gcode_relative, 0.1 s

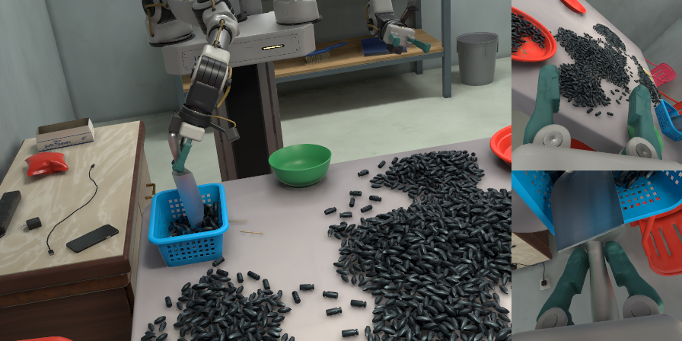R 635 -186 161, 11 -48 -87, 99 6 10, 16. L 289 424 232, 99 10 -8, 12 -93 36, 72. Camera 1940 -99 717, -91 5 -42, 11 99 -13

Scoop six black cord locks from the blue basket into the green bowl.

T1 G91 G1 X2.2 Y-10.3 Z6.0 A4.2 B0.6 C0.4 S0.0
